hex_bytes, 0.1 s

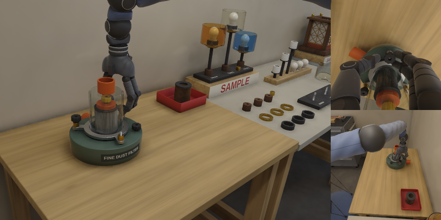R -125 455 975, 1 100 0, 92 -1 -40, 31, tips 0 -26 176, 15 28 179, -15 27 178. Camera 1345, 3 43 90, 100 -7 0

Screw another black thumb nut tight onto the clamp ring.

7BC86B8028008007FFD198008008008007F37FB800800800
